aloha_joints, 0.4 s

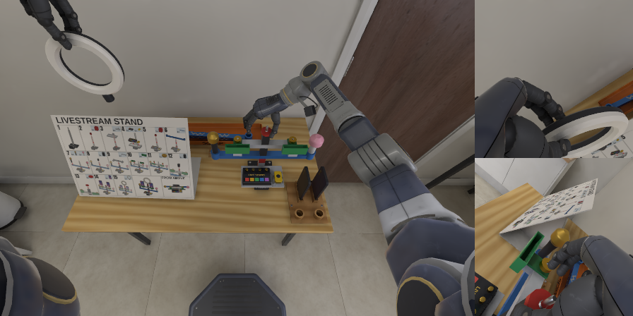R joints 14 67 -54 30 95 -84 -88, 602 -77 257, -3 17 -99, -8 98 17, 60, tips 39 7 122, 23 82 125, 6 82 126, -10 41 66, -21 39 60. L joints 55 97 -53 71 74 -92 14, 575 362 579, 0 0 -100, -100 -1 0, 16, tips 17 -29 125, 26 -59 125, 7 -61 125, -10 -43 56, -22 -42 51. Torso joints 714. Base. Head 0 55. Camera 102 -1 805, 57 0 -82, 0 -100 0
[0.952, 1.699, -0.920, 1.235, 1.291, -1.601, 0.237, 0.17, 0.017, -0.029, 0.125, 0.026, -0.059, 0.125, 0.007, -0.061, 0.125, -0.010, -0.043, 0.056, -0.022, -0.042, 0.051, 0.239, 1.170, -0.937, 0.530, 1.657, -1.470, -1.537, 0.62, 0.039, 0.007, 0.122, 0.023, 0.082, 0.125, 0.006, 0.082, 0.126, -0.010, 0.041, 0.066, -0.021, 0.039, 0.060, 0.714, 0.000, 0.000, 0.000, -0.001, 0.963]

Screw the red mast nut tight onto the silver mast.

[0.957, 1.699, -0.917, 1.239, 1.293, -1.603, 0.237, 0.01, 0.023, -0.059, 0.113, 0.020, -0.039, 0.116, 0.006, -0.054, 0.121, -0.010, -0.043, 0.056, -0.021, -0.042, 0.051, 0.304, 1.155, -0.957, 0.619, 1.627, -1.546, -1.575, 0.41, 0.008, 0.028, 0.122, 0.023, 0.082, 0.125, 0.006, 0.082, 0.126, -0.010, 0.041, 0.066, -0.021, 0.039, 0.060, 0.715, 0.001, 0.000, 0.001, -0.001, 0.963]
